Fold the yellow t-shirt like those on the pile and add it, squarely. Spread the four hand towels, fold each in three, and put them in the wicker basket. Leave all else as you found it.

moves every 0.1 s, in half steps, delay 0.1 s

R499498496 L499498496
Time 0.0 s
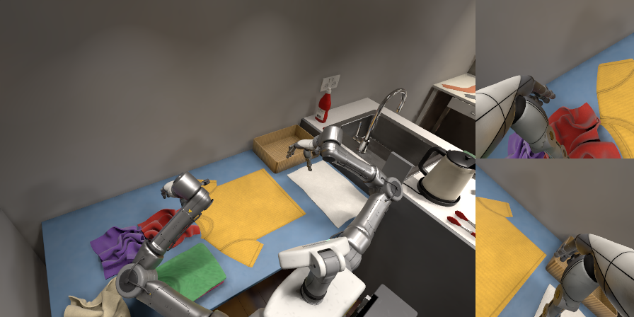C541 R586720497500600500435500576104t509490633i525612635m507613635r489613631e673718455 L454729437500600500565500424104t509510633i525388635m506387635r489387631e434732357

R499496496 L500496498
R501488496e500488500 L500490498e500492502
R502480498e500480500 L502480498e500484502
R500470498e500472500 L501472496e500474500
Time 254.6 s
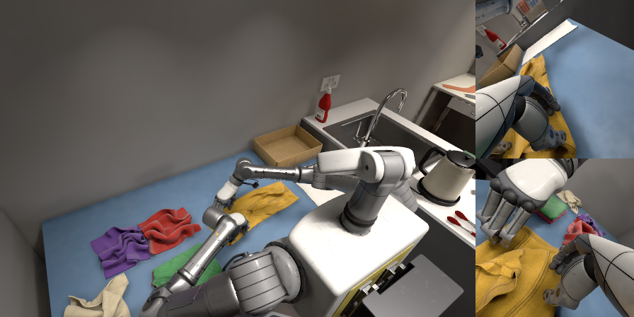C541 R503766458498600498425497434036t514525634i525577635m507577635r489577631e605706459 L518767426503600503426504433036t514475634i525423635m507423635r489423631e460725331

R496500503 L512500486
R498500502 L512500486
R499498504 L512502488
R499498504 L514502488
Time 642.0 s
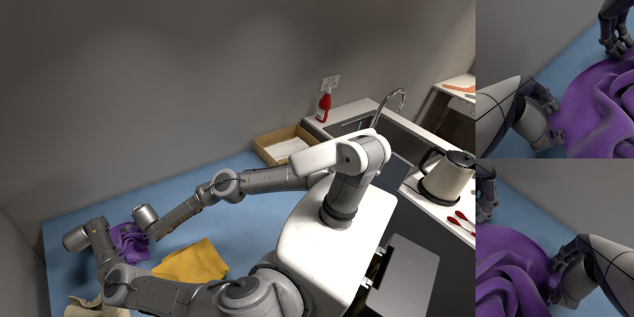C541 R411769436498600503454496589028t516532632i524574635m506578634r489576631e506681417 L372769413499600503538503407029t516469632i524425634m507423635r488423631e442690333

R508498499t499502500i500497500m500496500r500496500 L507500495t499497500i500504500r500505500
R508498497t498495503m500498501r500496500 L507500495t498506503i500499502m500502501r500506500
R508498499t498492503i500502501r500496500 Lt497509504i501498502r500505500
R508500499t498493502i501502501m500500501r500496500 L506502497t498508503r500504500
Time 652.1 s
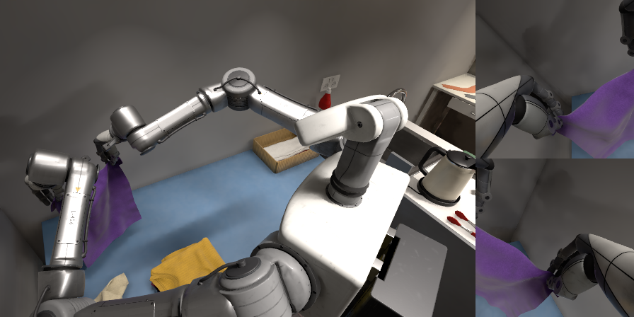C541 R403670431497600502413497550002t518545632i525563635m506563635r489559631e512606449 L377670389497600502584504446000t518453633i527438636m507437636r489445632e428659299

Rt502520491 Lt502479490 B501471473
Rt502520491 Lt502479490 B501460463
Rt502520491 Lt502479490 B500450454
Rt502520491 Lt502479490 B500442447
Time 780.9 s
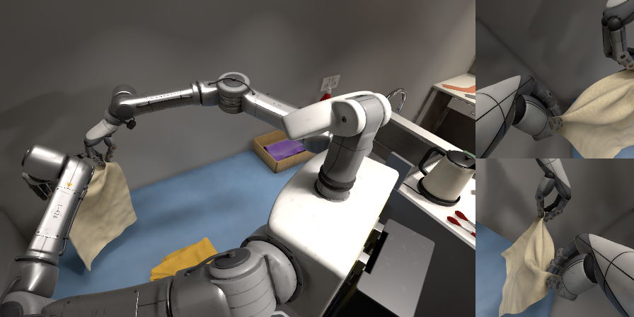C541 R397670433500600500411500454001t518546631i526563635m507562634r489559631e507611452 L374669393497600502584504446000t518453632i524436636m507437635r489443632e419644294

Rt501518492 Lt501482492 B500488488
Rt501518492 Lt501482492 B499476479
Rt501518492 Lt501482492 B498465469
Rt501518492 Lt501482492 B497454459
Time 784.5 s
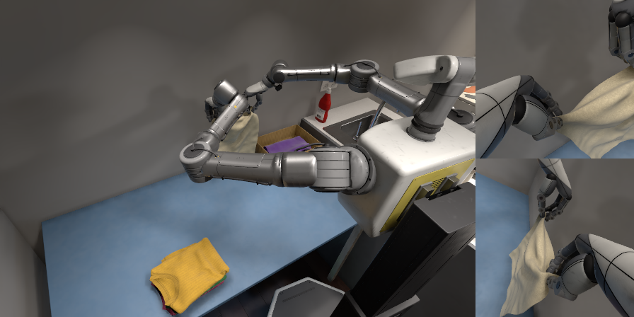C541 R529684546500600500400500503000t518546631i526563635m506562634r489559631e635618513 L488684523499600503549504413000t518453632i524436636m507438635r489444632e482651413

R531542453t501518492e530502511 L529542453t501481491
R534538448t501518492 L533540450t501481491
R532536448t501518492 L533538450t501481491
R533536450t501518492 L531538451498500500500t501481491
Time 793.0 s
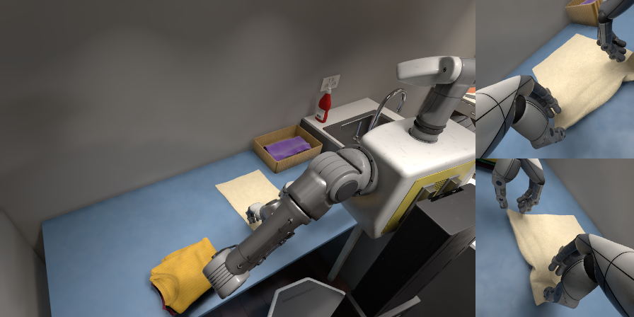C541 R578758468507600496409508541030t515528634i525574635m506574635r489575631e679692492 L540758439503600495549495413027t515471634i525428635m506428635r489427631e504689346

R500480502496532490500r500507500 L501480506491500493500t499508500i500491500m500492500r500491500e482492525
R500488502497528492500 L499488506491500495500t499506500i500494500r500494500
R501492504497528494500 L499492508491500497500
R501494504497528494500 L500492510491500497500m500499500
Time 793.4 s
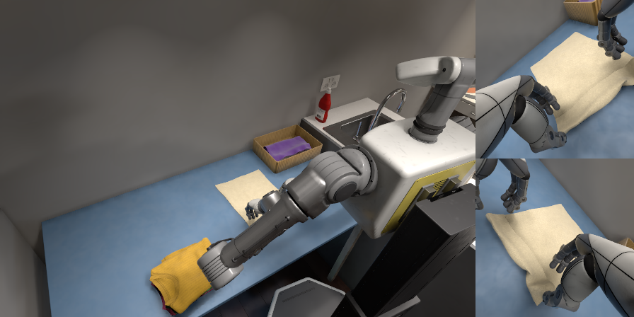C541 R578755468511599492419513557043t514521634i525580635m506581635r489581631e677694490 L539755440506599489549488413042t514478634i525420635m506420635r488419632e501688349

R501494504497528494500 L500492510493500497500
R501494504497528494500e482510487 L498492511495500497500
R501496504497530496500 L496494511495500497500
R499496506497528496500 L496496511495500497500
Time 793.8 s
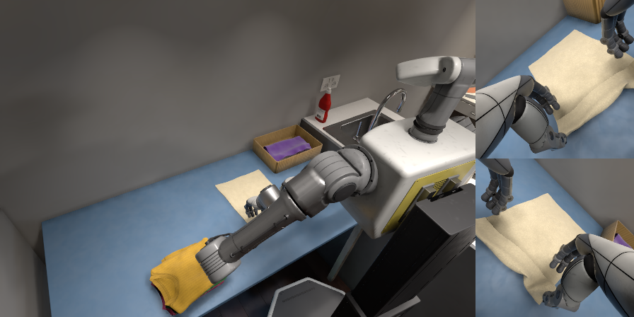C541 R578754469512598486433518572043t514521634i525581635m506581635r489582631e674697486 L539754442509598485548483414044t514479634i525419635m506419635r488419632e499688353

R499498506497524496500 L498498511496500499500
R501498504498518498500 L499498508
hold
hold
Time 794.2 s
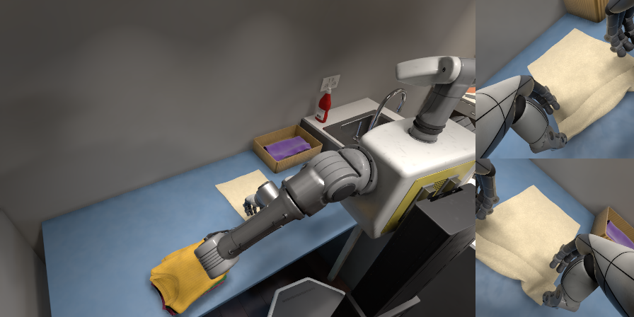C541 R577754470511598482446521582043t514521634i525581635m506581635r489582631e671700483 L538754444510598482548480415044t514479634i525419635m506419635r488419632e498687356

hold
hold
R504506501500502500500 L502506500
R505516503 L500516500498498498500
R507528503502502500500 L500526502
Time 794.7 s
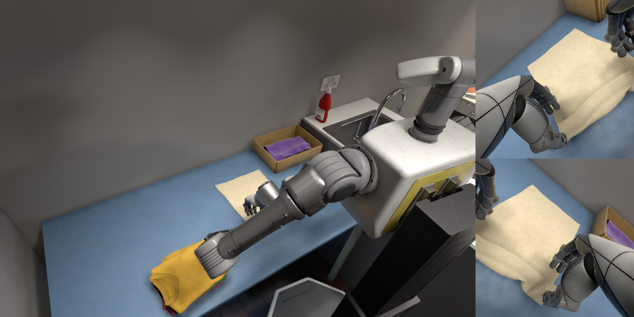C541 R577754470511598482447521582043t514521634i525581635m506581635r489582631e671700482 L538755444510598483548480415044t514479634i525419635m506419635r488419632e498688356

R507536503502502500500e501504496 L500532502500498500500
R504538501e501504496 L502538500
R504536501e501504492 L504538499
R504530499 L502530500
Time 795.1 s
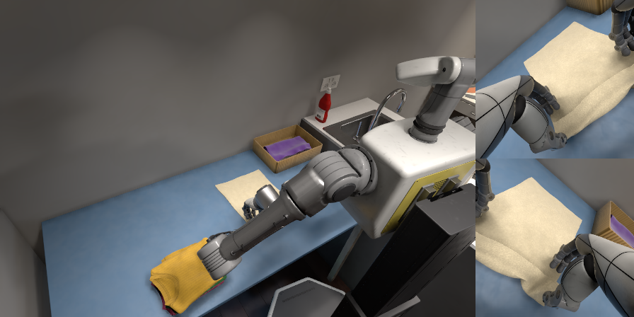C541 R578762471512598483448521583043t514521634i525581635m506581635r489582631e672701481 L537762444511598482549479416044t514479634i525419635m506419635r488419632e501690356

R504522497 L502520500
R502512498 L502510498
hold
hold
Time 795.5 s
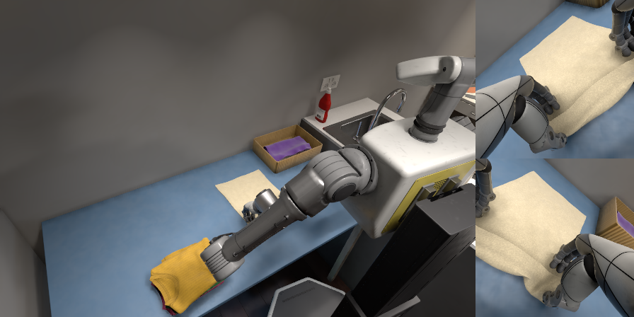C541 R578767471512598483448521583043t514521634i525581635m506581635r489582631e672703479 L537767444511598482549479416044t514479634i525419635m506419635r488419632e502692356

hold
R506498497 L505498495
R509498491 L509498491
R514498484 L512498486
R515498479 L513498482
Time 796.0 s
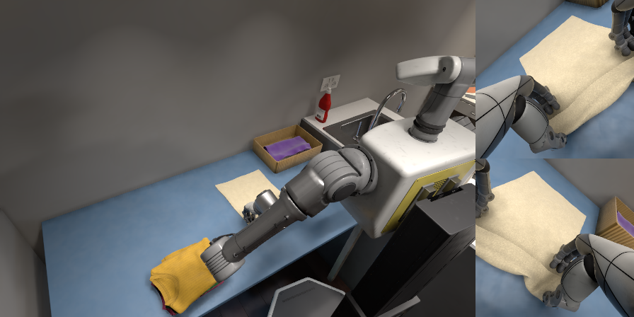C541 R579767470511598483448521583043t514521634i525581635m506581635r489582631e673703479 L538767443511598482549479416044t514479634i525419635m506419635r488419632e503692355

R517498477 L515498479e500498490
R516498475 L513498480500498500500e500498490
R517500477 L513500480
R515498477498500500500 L515500479
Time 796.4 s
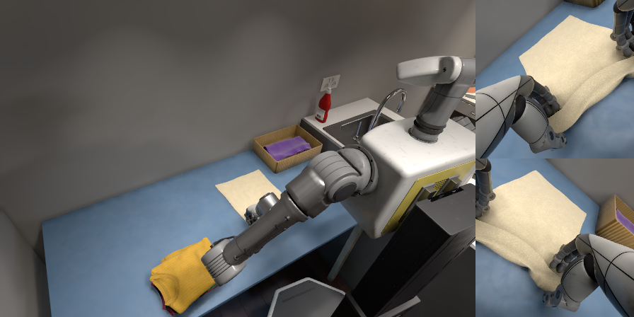C541 R582767466511598483448520583043t514521634i525581635m506581635r489582631e675704477 L540767440511598482550479416044t514479634i525419635m506419635r488419632e503692353

R515498477 L515498479
R517498477e508502497 L515496479
R517498477 L515498479
R517498477 L513498480
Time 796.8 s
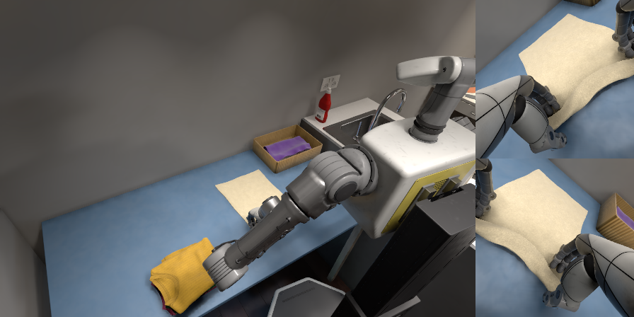C541 R585767461511598482448521583043t514521634i525581635m506581635r489582631e677706475 L543767435511598482550479416044t514479634i525419635m506419635r488419632e505692349

R517498477 L513498480
R515496477 L515496477
R515498477 L515496479
R517498477 L515498479
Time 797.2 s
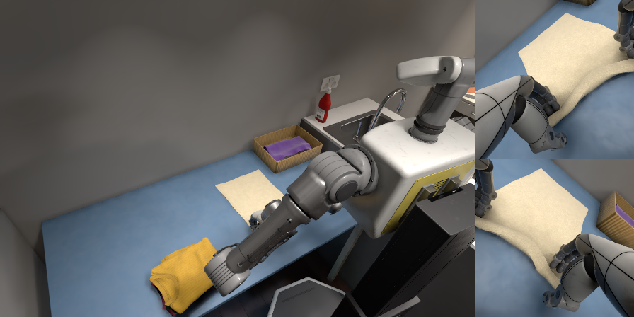C541 R587766456511598482448521583043t514521634i525581635m506581635r489582631e679707473 L546766431511598482550479416044t514479634i525419635m506419635r488419632e506692346

R517498477 L515500479
R516500475 L515498479e500496490
R515500477 L515498477
R515498477e505502495 L513498480
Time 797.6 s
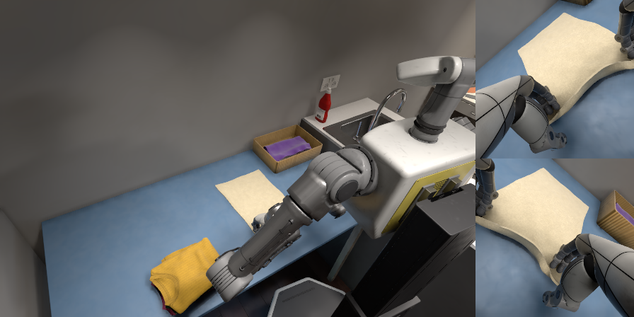C541 R590766452511598482448521583043t514521634i525581635m506581635r489582631e682708471 L548766427511598482550479416044t514479634i525419635m506419635r488419632e507691343

R515498477e505502495 L515500479
R515500477e507504493 L515500479
R513500482 L511498482
R510500486 L508498487
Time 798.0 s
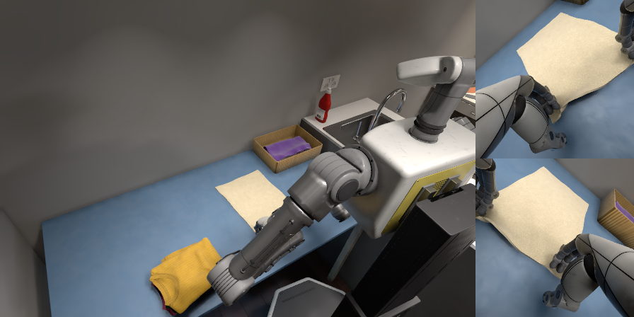C541 R593766447511598482448521583043t514521634i525581635m506581635r489582631e683709469 L551766423511598482550479416044t514479634i525419635m506419635r488419632e509691340

R507498491
L504500499
hold
R502500500
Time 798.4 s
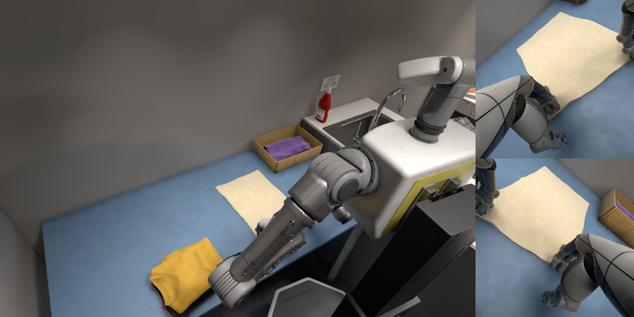C541 R594766445511598482448521583043t514521634i525581635m506581635r489582631e684710468 L552766421511598482550479416044t514479634i525419635m506419635r488419632e509691339

hold
hold
R502486500505500503500t500499500i500501500 L502484498505500503500m500499500
R500472502509500505500m500501500r500501500 L500472498507500505500t500501500i500499500r500499500
R499468508511500508500 L494468503511498506500m500499500
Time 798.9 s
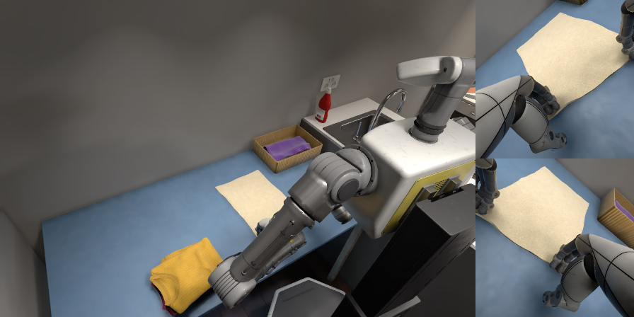C541 R594765446510598483448520583044t514521634i525581635m506581635r489582631e684710468 L552765421510598483550480416044t514479634i525419635m506419635r488419632e509691338

R495472517514500510500t500499500i500501500m500502500r500501500 L489470510516498510500t500502500i500498500m500499500r500498500
R487478534516500510500t500499500i500501500r500501500e495490521 L483478523516498512500m500499500
R483486545516500510500t500499500e492486526 L477486532516496510500
R481500548516500510500t500499500e495488521 L473500537515498508500
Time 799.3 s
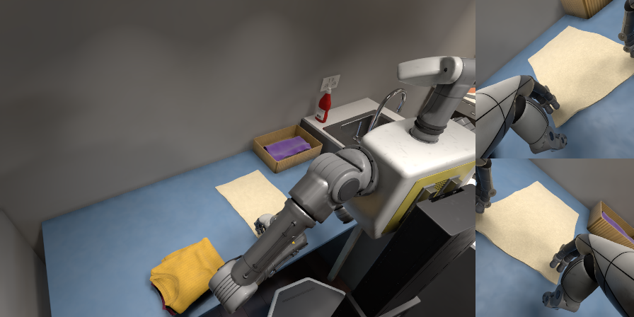C541 R592759451503600494447507584046t514520634i525582635m506583635r489583631e683708472 L548759425503600494552493415047t513481634i525417635m506418635r488417632e510690336

R482510541516500510500e498492512 L479508534513500508500
R488516528511500508500e499496506 L486516525511500508500
R495518519507500505500 L492518515509500507500
R500512510505500503500 L497512507
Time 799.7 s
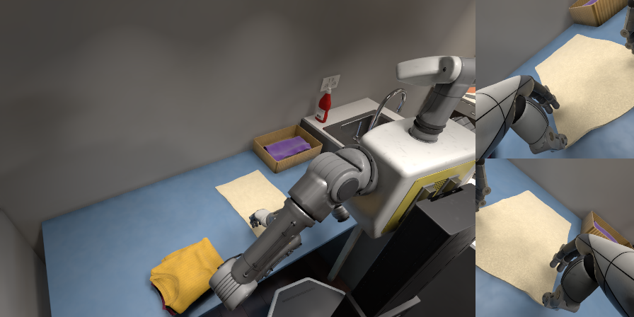C541 R588762460498600503447496585047t513519634i525582635m506583635r489583631e683707473 L543762432498600503553504415048t513481634i525417635m507418635r488417632e511692337

hold
hold
hold
R502504498 L502504498
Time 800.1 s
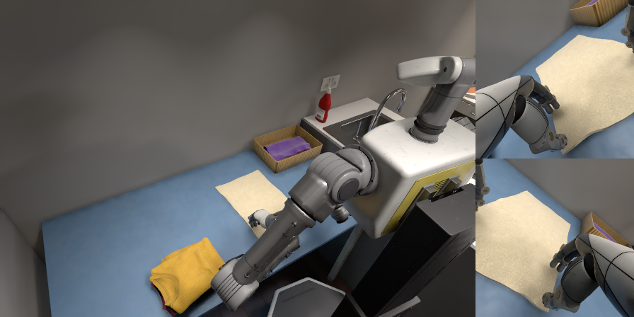C541 R587763461497600505447494584047t513519634i525582635m506583635r489583631e683707473 L543763433497600504553505415048t513481634i525417635m507418635r488417632e511692337

R502510498 L502510498502498500500
R502518498 L502518500e503504504
R502522498 L502522500
R502520498500500498500 L500520500
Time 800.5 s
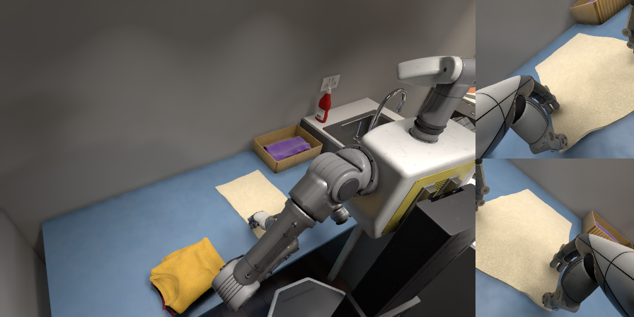C541 R587766460497600505447494584047t513519634i525582635m506583635r489583631e683707473 L543766433497600505553506416048t513481634i525417635m507418635r488417632e512692337

R502514498 L502514500
R502506498
hold
hold
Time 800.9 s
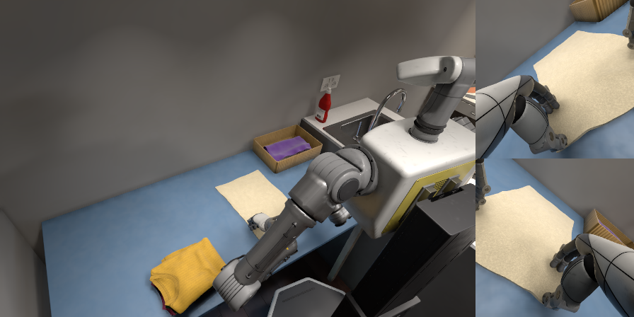C541 R587768460498600505447495584047t513519634i525582635m506583635r489583631e683708471 L543768433497600505554506416048t513481634i525417635m507418635r488417632e513693338

R502500500
L502500498
R502502500
R502504500 L502502500
L502504500
hold
R502504500
Rt500501500i500498500m500499500r500498500 Lt500499500i500501500m500502500r500502500
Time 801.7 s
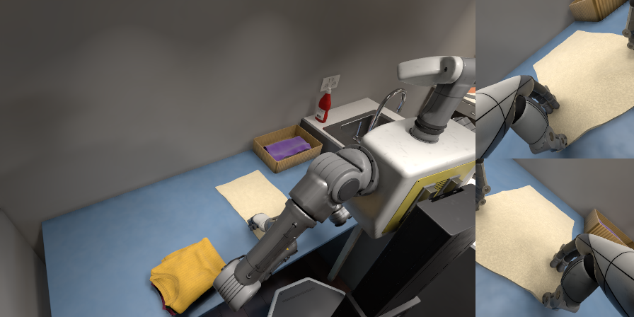C541 R587769460498600504446495584047t513519634i525582635m506583635r489583631e683708471 L543769433497600505553505416047t513481634i525417635m506418635r488417632e513693338

R502504500500500502500t500504500r500496500 L500502500t500496500i500502500m500501500r500504500
R500504502t501514498i499493499m500496499r500495500 L500504502t501487498i500507499m500504499r500506500
Rt502524495i499488498m500494499r500496500 L498502502t502477495i499512498m500506498
R499504504t502527493i499486497m500492498r500496500 L499502504t502472493i499514497m500508498r500504500
R499502504502500502500t501520494i499488497m500492499r500495500 L499502504502498502500t501479494i499512498m500508499r500504500
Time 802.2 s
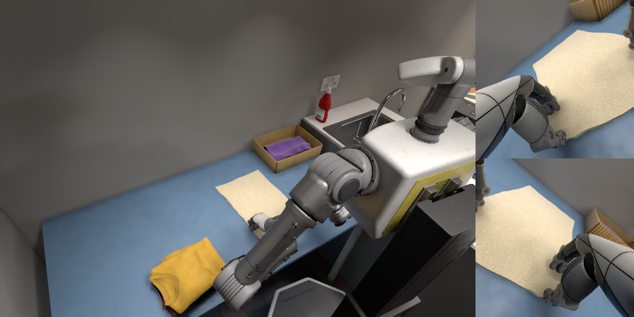C541 R587769460497600504446495584031t515530632i524575635m506579634r489578631e683708472 L542769433498600505553505416032t515470633i525424634m506421634r488422631e513693338

R500500502t500512497i499491498m500493499r500494500 L500500502t500488496i499509498m500507499r500505500
R502502500t499505499i500494499m500494500r500494500 L500500500t499494499m500506500r500506500
R500502502t498503500i500495500m500495500r500495500 L500500502t498497500i500504500m500505500r500505500
R498502502502500500500t498502500r500495500 L500502502t499497500i500504500m500505500r500505500
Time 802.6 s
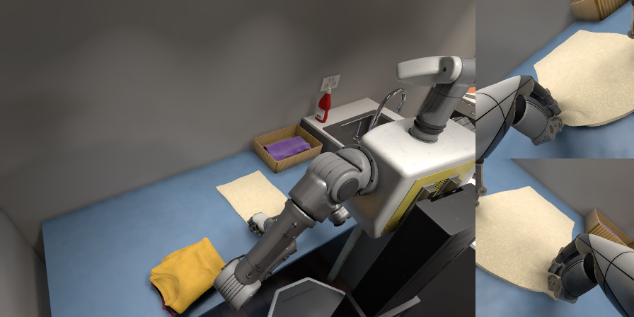C541 R586770461497600505446494584004t519548628i524566633m506570633r489572631e683708471 L542769434497600505554506416006t518453628i523434632m507429633r488428632e513694339

R500502502t499503500i500494499m500497500r500496500 L500504502t499495499i500506499m500505499r500504500
R500502502t499503500m500497501r500496500 L498504502502500502500t499496499m500505499r500504500
R501502504500500502500t499505499i500494499m500497500 L500502502t499494498i500506498r500503500
R501504504t499508497i499492498m500496500r500497500 L500502502t500491497i500507498m500505499
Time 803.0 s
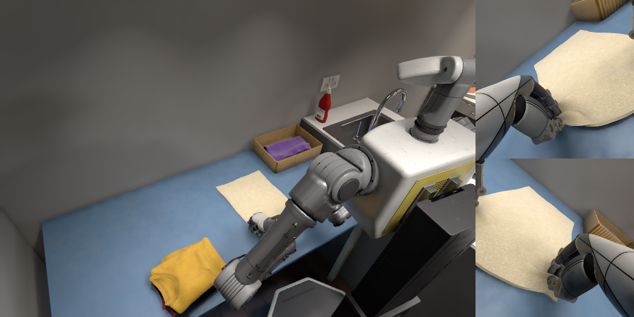C541 R586770462497600506446493584002t518547630i524564633m506567633r489566631e682708471 L541770435496600506554507416004t518454630i524436633m507433633r489433632e513694339

R501504504t500510496i499491497m500496499r500497500 L501502504t500489496i499508498
R499504504t500513495i499490496m500496499 L499502504t500488496i499509498m499505499r500501500
R499504504502500500500t500513495r500498500 L499504504t500487495i499510497m499505499r500502500
Rt500514495i499489497m500497500 Lt500486495m499506499
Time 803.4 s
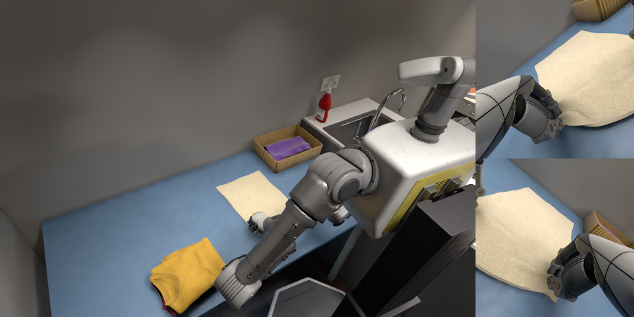C541 R585770463496600506447493584000t518547630i524563634m506563633r489563631e682707472 L541770435496600507554508416002t518454630i524436634m507435634r489435632e513694339

R501504504t500514494i498489496r500499500 L500504502t501486494i499511496r500502500
R499504504t501514494i498488496m500496499r500499500 L499504504t501485494m500506498r500502500
Rt501515494i498488496m500496499r500498500 L499504504502500500500t501485494i499512496
R501506504t501515494 Lt501485494
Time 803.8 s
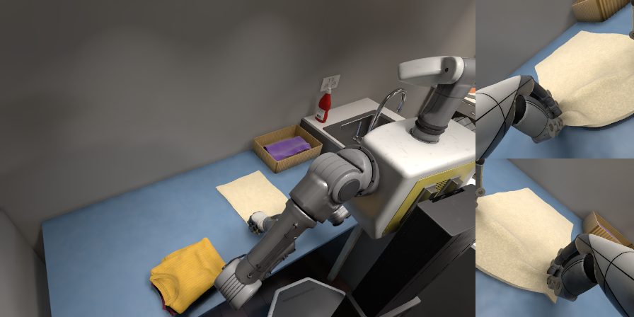C541 R585769463496600507446492584000t518547631i524563634m507562633r489562631e682707472 L541770436496600507554508416002t518454631i524436634m506436634r489438632e513694340

R502504502500500502500t501516494i498487496m499496499 Lt501485494m500506498r500501500
R502504502t501516493i498487495r500499500 Lt501484493
Rt501517493i498486495m499495498r500499500 Lt501484493
Rt501517493r500498500 Lt501484493
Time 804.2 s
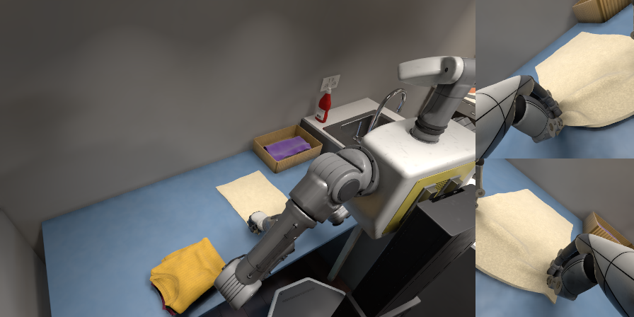C541 R585769464495600507447491584000t518547631i524562635m506561634r489560632e682707472 L540769436496600508554509416001t518454631i524436634m507436634r489439632e513694339

R502504502t501517493 L500502500t501484493
Rt501517492 Lt501484493
Rt501517492m500495498 Lt501484493i499513495r500501500
Rt501517492 Lt501484493m499506498
Rt501517492 Lt501484493
R502502502t501517492 L502502500t501484494
R502492502500500498500t501518492 L502492502498500500500t501484493
R500482502497500496500t501518492 L500480502496500499500t501483493m500507497
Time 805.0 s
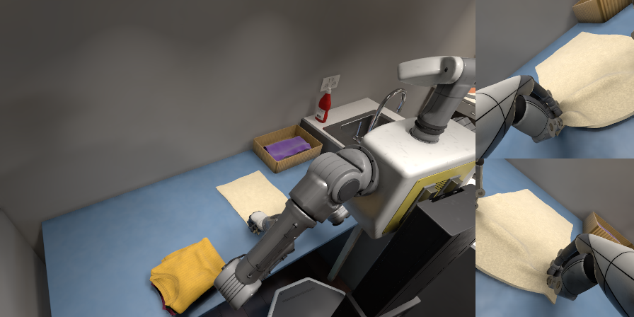C541 R585769464495600507447491584000t518547631i524562635m506561634r489558632e682707472 L540769436496600508554509416001t518454631i525437634m506436634r489440632e513694339

R497472507495500497500t501518492i498485494m500495498 L499470506495502497500t501483492
R495466509493500495500t501518492 L495466509493502497500t501483492m500507497
R492466513493500495500t501518492 L492468513493500497500t501483492r500501500
R489470520493500495500t501518492e484486525 L489470520493498495500t501483493
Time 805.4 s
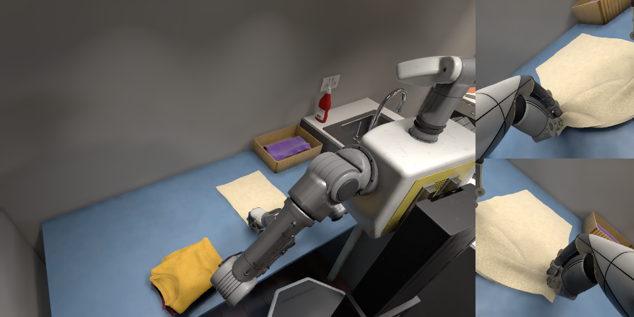C541 R584764465498600503446496584000t518547631i525562635m506561634r489558631e681706475 L539763438498600504554504416001t518453631i525437634m506436635r489440632e509692342

R485474523493500497500t501518492r500499500e482484525 L488472524493500495500t501483493
R486478527495500497500t501518492 L486476525491500497500t501483492
R484480527495500495500t501518492 L484480527493500497500t501483492i498514495
R484484527493500495500t501518492 L484484527493500497500t501483492m500508497e475492536
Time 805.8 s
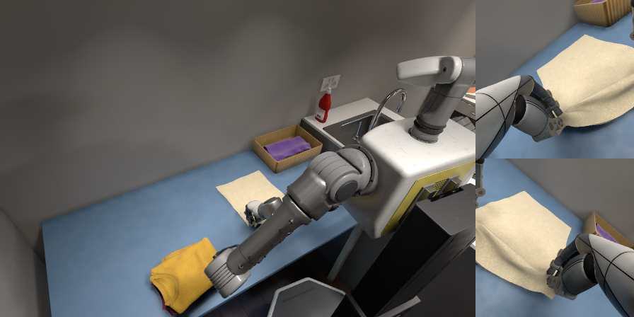C541 R581759470501600499446501584000t518547632i525562635m506561634r489557632e678704478 L536759442501600499554499416001t518453631i525436634m506436635r489441631e506691346

R482486527493500497500t501518492 L482484529493500497500t501483492
R482488529495500497500t501518492m500494498 L482488529493500497500t501483492
R483492531495500497500t501518492 L482492529495500497500t501482492
R483496531495500497500t501518492e481482521 L482496529495500497500t501482492
